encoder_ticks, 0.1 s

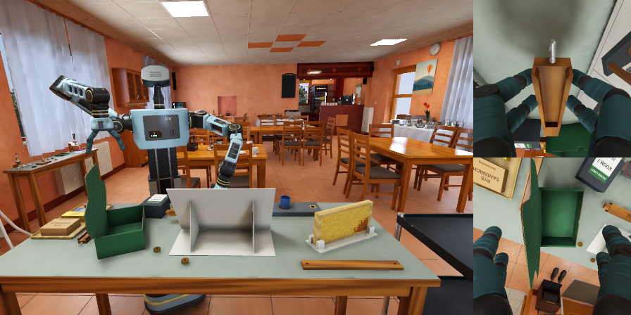R joints -13 133 26 117 -49 78 127, 396 -262 400, 0 0 -100, 0 100 0, 112, tips 19 -66 131, 19 66 131, -19 66 131, -19 -66 131. L joints 75 38 -103 71 -73 63 3, 506 176 73, -14 -31 -94, 92 -39 0, 31, tips 18 24 130, 19 -24 130, -19 -24 130, -19 24 130. Torso joints 811. Base. Camera 1515 -111 590, -90 37 -24, 38 92 -2
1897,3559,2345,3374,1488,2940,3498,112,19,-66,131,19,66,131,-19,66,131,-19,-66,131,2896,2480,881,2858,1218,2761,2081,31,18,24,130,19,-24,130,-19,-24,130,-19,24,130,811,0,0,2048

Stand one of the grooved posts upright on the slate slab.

1898,3559,2344,3375,1488,2940,3499,112,19,-66,131,19,66,131,-19,66,131,-19,-66,131,2945,2519,884,2913,1208,2798,2111,17,18,2,122,19,11,113,-19,11,113,-19,-11,113,811,0,0,2048
